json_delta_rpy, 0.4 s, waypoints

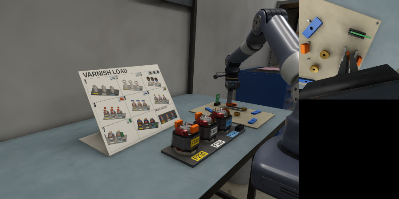R 488 -408 40, -1 0 -100, 55 -83 -1, 7. Base. Camera 8 691 331, 70 -67 -25, -70 -72 0

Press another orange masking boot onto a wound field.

{"arm": {"position": {"x": -43.5, "y": 132.1, "z": 60.8}, "rotation": {"roll": -0.3, "pitch": -0.4, "yaw": 16.4}, "grip": 0.00}, "base": {"forward": -0.1, "left": -0.1, "turn_left": 0.0}}
